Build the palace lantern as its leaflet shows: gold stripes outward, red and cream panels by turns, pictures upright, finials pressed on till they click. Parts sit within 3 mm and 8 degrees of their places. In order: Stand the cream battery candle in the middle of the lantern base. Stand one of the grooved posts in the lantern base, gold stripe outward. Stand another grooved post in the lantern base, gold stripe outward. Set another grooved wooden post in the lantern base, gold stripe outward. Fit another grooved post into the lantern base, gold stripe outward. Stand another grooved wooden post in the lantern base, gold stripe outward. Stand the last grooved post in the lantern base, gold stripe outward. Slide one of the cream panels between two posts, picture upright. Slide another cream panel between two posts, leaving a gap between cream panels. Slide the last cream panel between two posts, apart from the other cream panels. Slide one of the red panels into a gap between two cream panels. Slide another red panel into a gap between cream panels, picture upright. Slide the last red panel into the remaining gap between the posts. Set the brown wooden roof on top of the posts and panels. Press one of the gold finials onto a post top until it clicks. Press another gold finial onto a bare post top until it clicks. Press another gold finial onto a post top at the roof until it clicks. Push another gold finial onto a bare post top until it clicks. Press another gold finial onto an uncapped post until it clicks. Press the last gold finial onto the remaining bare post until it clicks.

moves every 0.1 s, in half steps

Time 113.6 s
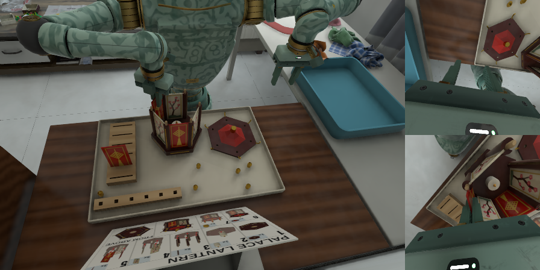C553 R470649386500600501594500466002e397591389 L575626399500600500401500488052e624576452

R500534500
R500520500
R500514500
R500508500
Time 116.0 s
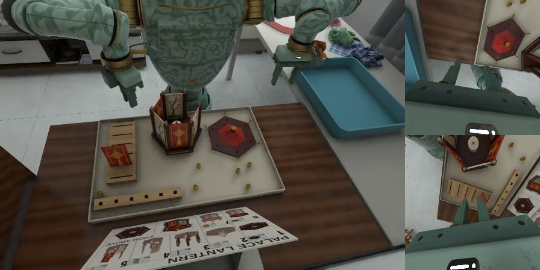C553 R456623364501600501567500426020e391581396 L575626399500600500401500489052e624576452

R436560402498570502500
R440576410498566502500
R450588427498554502500
R466594451498538502500
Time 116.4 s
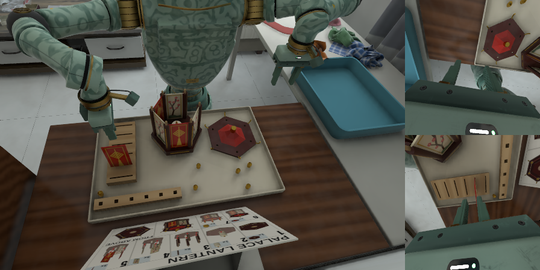C553 R443640345500600501524501403020e390589395 L575626399500600500401500489052e624576452

R482588474498520502500
R493576489
R498564498498502500500
R502554502
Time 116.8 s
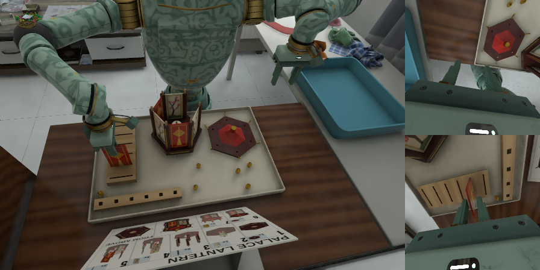C553 R441656342500600500518500402020e390597394 L575626399500600500401500489052e624576452

R500542502
R500528500
R500514500
hold
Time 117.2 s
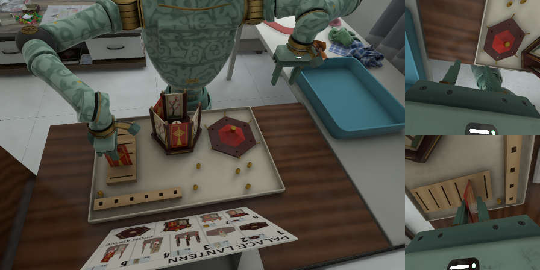C553 R441661342500600500519500402020e390600393 L575626399500600500401500488052e624576452

hold
hold
R500496504
R501494506500500500480
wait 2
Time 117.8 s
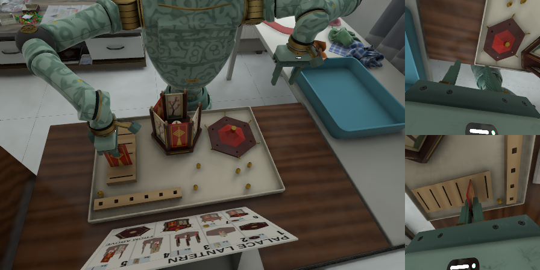C553 R442660343500600500519500402003e389599394 L575626399500600500401500489052e624576452

hold
R498494502
R498476502
R500450502
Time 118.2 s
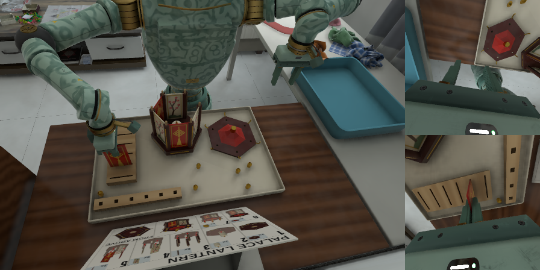C553 R441659343500600500519500402002e389599394 L575626399500600500401500488052e624576452

R502418502
R502398504
R507400509500504500500
R519410518500510500500
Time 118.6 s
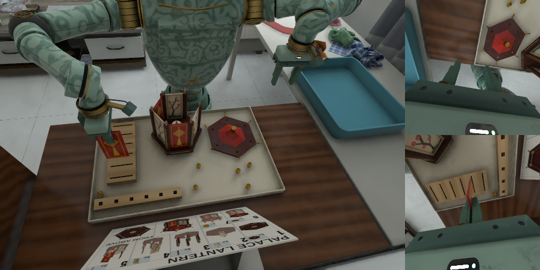C553 R442640344500600500517500402002e390590395 L575626399500600500401500489052e624576452

R539412534502522500500
R558406549502534500500
R571406562502544500500
R578412569502550500500
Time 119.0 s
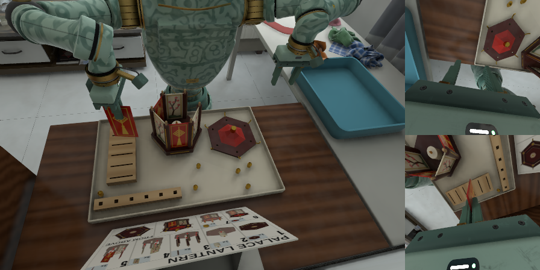C553 R453621352500600500495500400002e394581394 L575626399500600500401500488052e624576452

R584422572502550500500
R588430576500550500500
R593442581500552500500
R595454583502552500500
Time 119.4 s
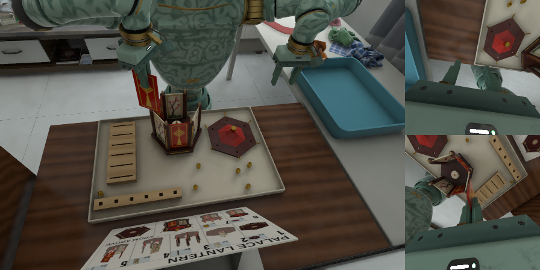C553 R471607368500600499459499409002e405574390 L575626399500600500401500489052e624576452

R599472585502550500500
R601488585500550500500
R595510581500542498500e589520468
R584530572502532498500
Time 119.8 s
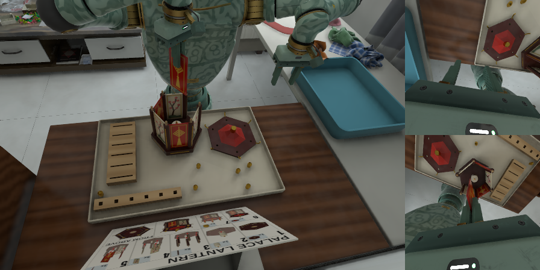C553 R491603385499600499430499428002e423572385 L575626399500600500401500489052e624576452

R556544547502520498500
R528546523
R509536509
R502522502
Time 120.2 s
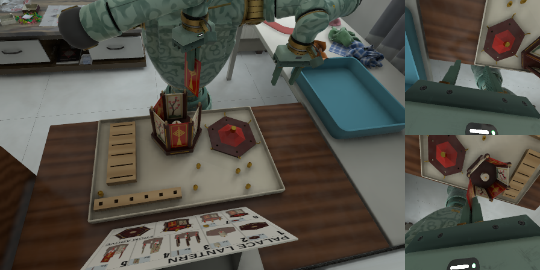C553 R499611391500600500424500435002e431579381 L575626399500600500401500489052e624576452

hold
R500502500500502500500
hold
hold
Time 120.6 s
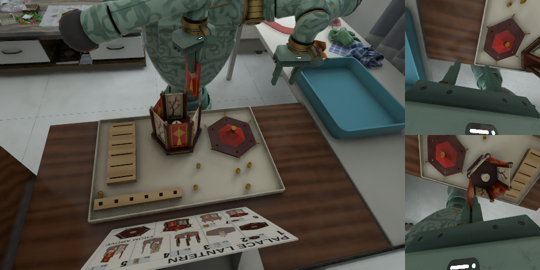C553 R499613391500600500424500435002e431580381 L575626399500600500401500488052e624576452

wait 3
R502504502
R504510500
R504516500
R502518500
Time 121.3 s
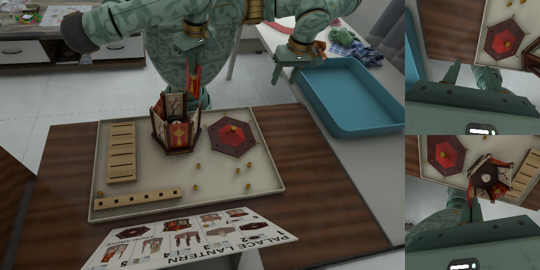C553 R500615391500600500424500435002e431582380 L575626399500600500401500488052e624576452

R500518502
R500518502
R500518502
R500516500
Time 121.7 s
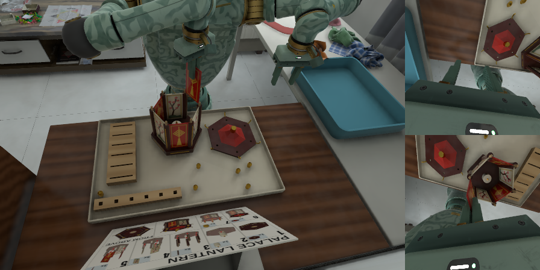C553 R500619391500600500424500435002e431584379 L575626399500600500401500489052e624576452

R500512500
R500510502
R500508502
R498506502
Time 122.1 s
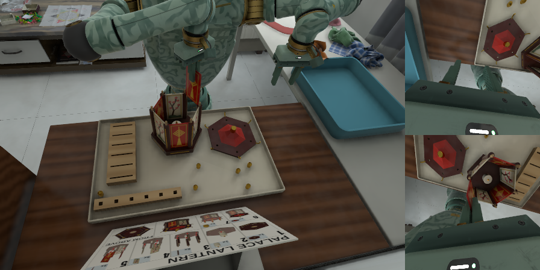C553 R500622391500600500424500435002e431586379 L575626399500600500401500488052e624576452

R498504502
hold
hold
hold
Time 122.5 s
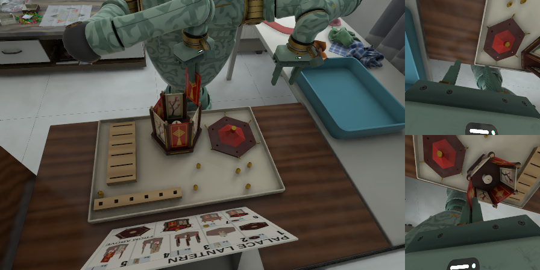C553 R500623391500600500424500435002e431587379 L575626399500600500401500488052e624576452

R500514500
R500534500
R500554500
R500566500
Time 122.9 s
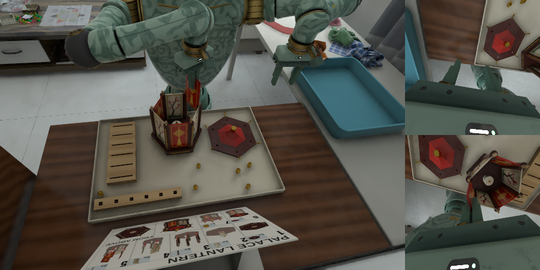C553 R500631391500600500424500435002e430591378 L575626399500600500401500489052e624576452

R500576502e496556496
R500582502e496562498
R500576500e496556500
R498566500
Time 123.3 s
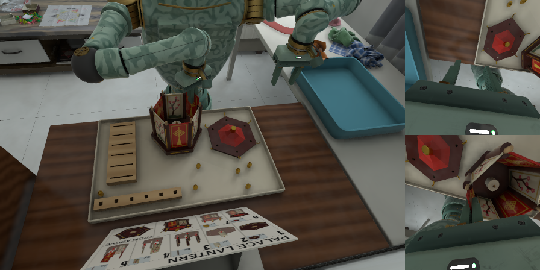C553 R500647391500600500424500435002e430603378 L575626399500600500401500489052e624576452

R498548500
R500534502
R500520502
R500514500
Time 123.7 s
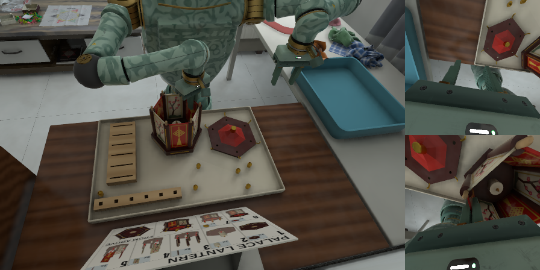C553 R500654391500600500424500435002e429608378 L575626399500600500401500489052e624576452

R500508500
R500506500
hold
hold
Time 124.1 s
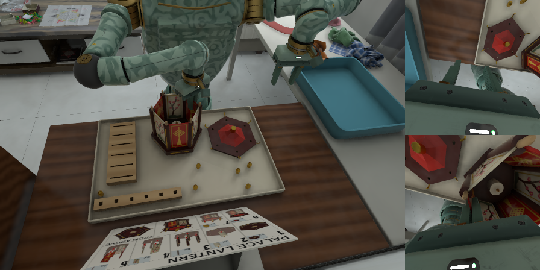C553 R500654391500600499424500435002e429608378 L575626400500600500401500489052e624576452

R500506500500500500518
hold
hold
hold
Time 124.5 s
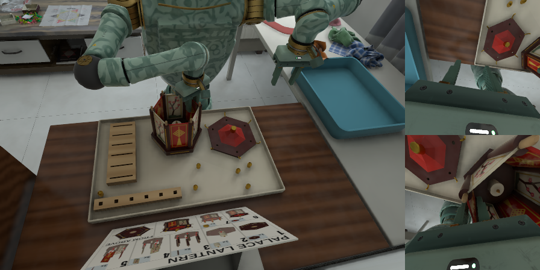C553 R500655391500600499424500435020e429609378 L575626399500600500401500488052e624576452

R500482502 L488508497500504500494
R500456500 L471528485500508500500
R500422500 L446550473500516500500e481522442
R500392502 L425570461500526500500e463530414
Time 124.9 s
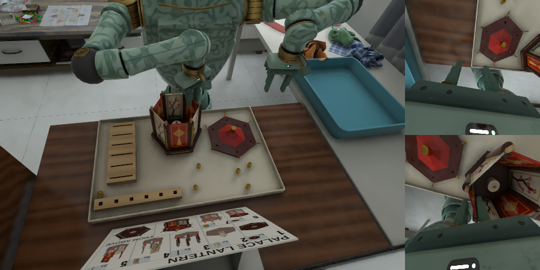C553 R500644391501600499424500435020e429603378 L567633396500600500400500497046e622578445

R494378499 L410582456500534500500
R482382496 L404588453498538500500
R455404488 L404590453498536502500
R416432475 L410594456498532502500
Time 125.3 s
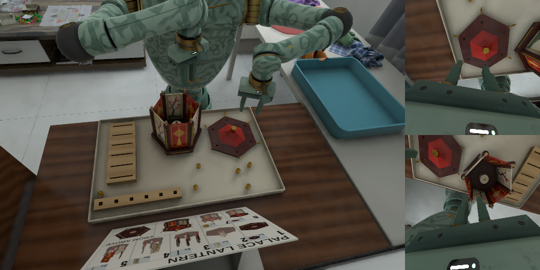C553 R494622389501600499424500435020e426587379 L548652386500600501402500522046e610586425

R387462464 L427588465498524502500
R373482459 L454576480498514500500
R371494459 L481554492498508500500
R369504460 L494534497
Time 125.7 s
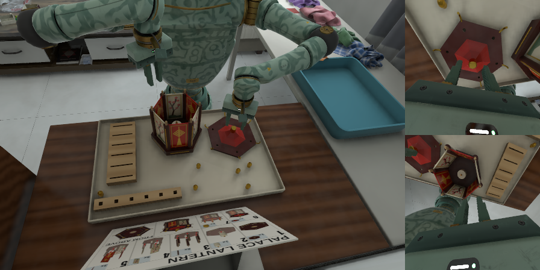C553 R468618381501600500424500435020e402585388 L540666382501600501405501532046e602596416

R367508460 L498516500
R367512458 L500508500
R369512458
R369512456
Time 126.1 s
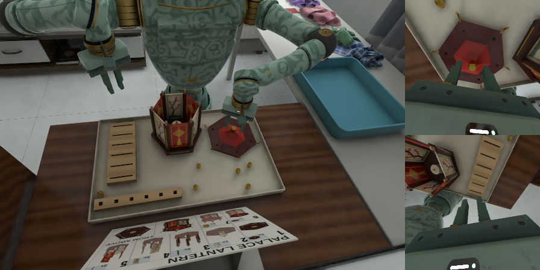C553 R444620373501600500424501435020e381587403 L540668382500600500405500531046e602598416

R369512456
R371510459
R387506464
R412502472
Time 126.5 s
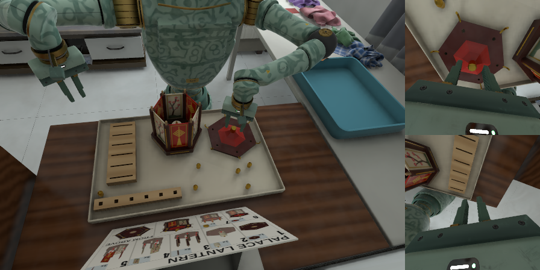C553 R418622365501600500424501435020e371590415 L540667382500600500405500532046e602598416

R445500483
R475500492
hold
hold
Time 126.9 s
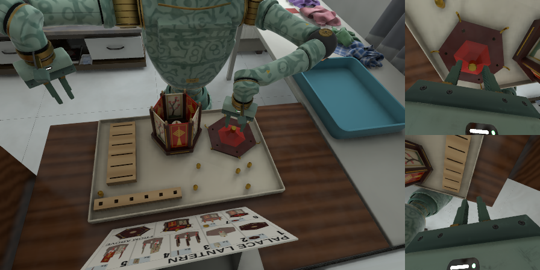C553 R411622363500600500424500435020e370591418 L540667382500600500405500531046e602598416

hold
hold
hold
R500500500
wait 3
L499508506
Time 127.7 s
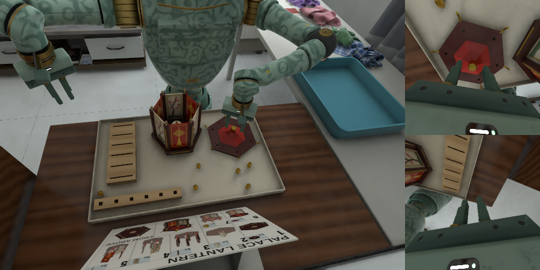C553 R411622362500600500424500435020e370591417 L540668382500600500405500532046e602598416

L501518510
L501522510
L501520508
L500514504
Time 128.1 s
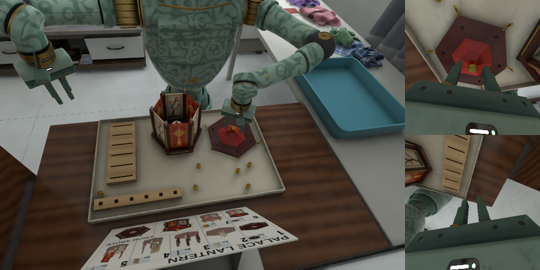C553 R411622362500600500424500435020e370591417 L540672383500600500405500532046e602601416

L500508502500500500460
L500504500500500500460
L500502500500500500460
L500500502500500500479
L500496502
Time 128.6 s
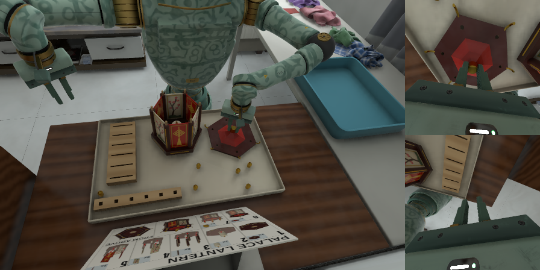C553 R411622362500600500424500435020e370591417 L540673384500600500405500532020e602602416

L500478502
L500454500
L500420500
L498392500
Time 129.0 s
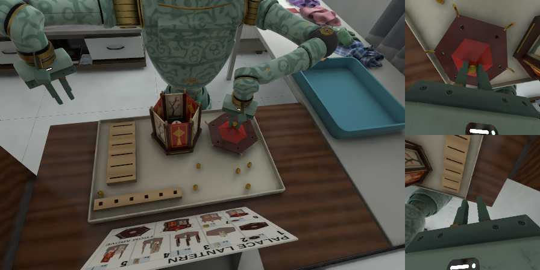C553 R411622362500600500424500435020e370591417 L540664384500600500405500531020e603596417

L498376500500500502500
L498372502
L500370500
L500372500
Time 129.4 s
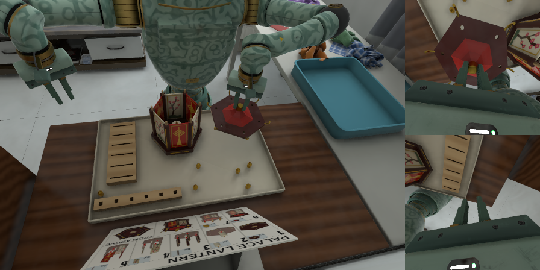C553 R411622362500600500424500435020e370591417 L540639384500600500405500531020e602579421

L498382500
L492400501500498500500
L468424501500490500500
L442446503500482500500
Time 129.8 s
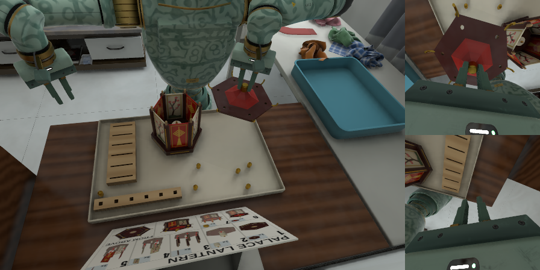C553 R411622362500600500424500435020e370591417 L537618384500600500404500529020e598566424

L415466503500470500500e432462480
L401480503498460500500
L397494505498454500500
L397504505498454502500
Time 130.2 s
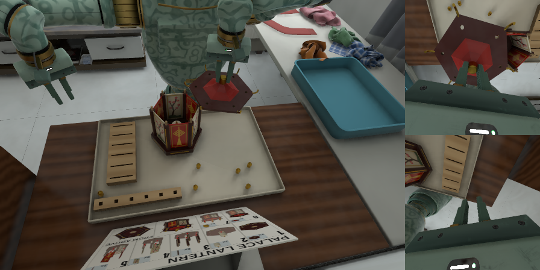C553 R411622362500600500424500435020e370591417 L518614384501600500400501502020e581558420

L403516506500462502500
L415528505500472502500
L446538501498484502500
L478540500
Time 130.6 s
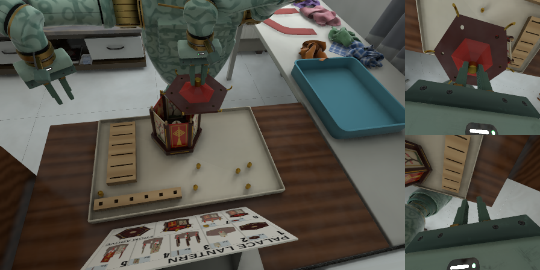C553 R411622362500600500424500435020e370591417 L502619385500600500402500481020e566557416

L496530502
L502518502500500500500
L500508502
hold
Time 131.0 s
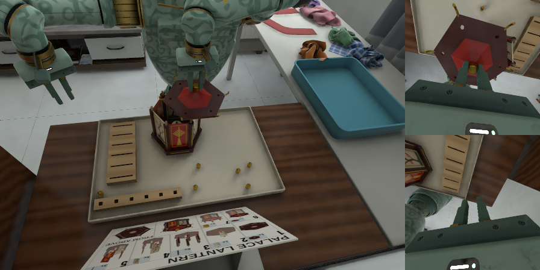C553 R411622362500600500424500435020e370591417 L501624385500600500402500480020e566559415

hold
hold
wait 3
L488498499
L472498496502500500500
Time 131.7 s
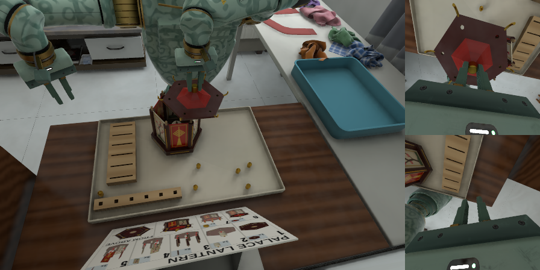C553 R411622362500600500424500435020e370591417 L500624385500600500402500481020e565559415

L453500490
L443500487
L445502489500500500500e447522485
L455504492e461528485
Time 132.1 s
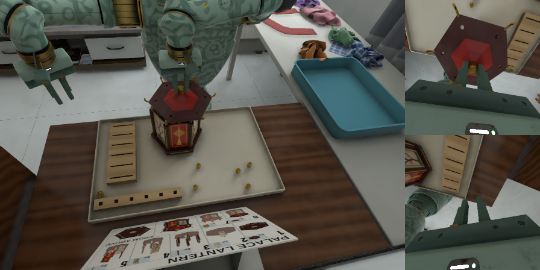C553 R411622362500600500424500435020e370591417 L489625382501600502402501480020e555562412

L472506494e471524485
L486504497500500500500
L494506499
L498508502
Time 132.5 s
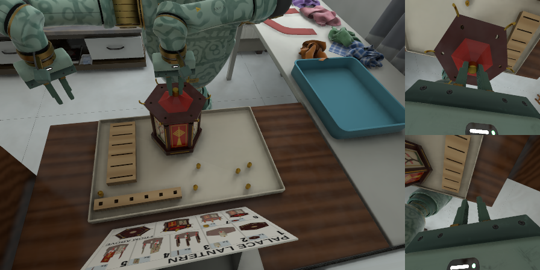C553 R411622362500600500424500435020e370591417 L486627381501600502402501480020e551566410

L500510502
L502508502
L502510502
L500510500
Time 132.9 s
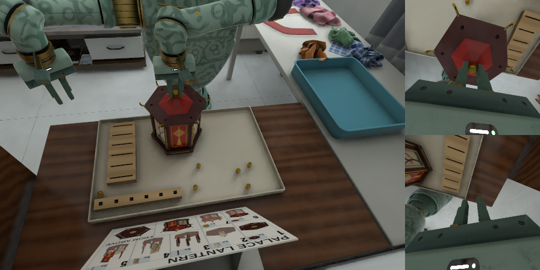C553 R411622362500600500424500435020e370591417 L486629382501600502402501481020e551567410

L500514500
L500516502
L500514502
L500510502
